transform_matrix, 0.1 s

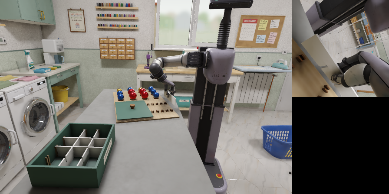R 206 -311 974, 19 8 -98, -37 93 0, 1, tips 13 32 105, 20 45 105, 5 46 105, -9 35 51. Base. Camera 1200 -303 1315, -93 -15 -34, -17 99 2
matrix: -0.908 -0.373 0.191 0.206 -0.364 0.928 0.082 -0.311 -0.207 0.005 -0.978 0.974; gripper: 0.001; thumb: 0.013 0.032 0.105; index: 0.020 0.045 0.105; middle: 0.005 0.046 0.105; ring: -0.009 0.035 0.051
base: 0.000 0.000 0.000

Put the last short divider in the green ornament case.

matrix: -0.920 -0.340 0.194 0.208 -0.331 0.940 0.076 -0.318 -0.208 0.006 -0.978 1.017; gripper: 0.000; thumb: 0.013 0.038 0.103; index: 0.020 0.043 0.104; middle: 0.005 0.044 0.104
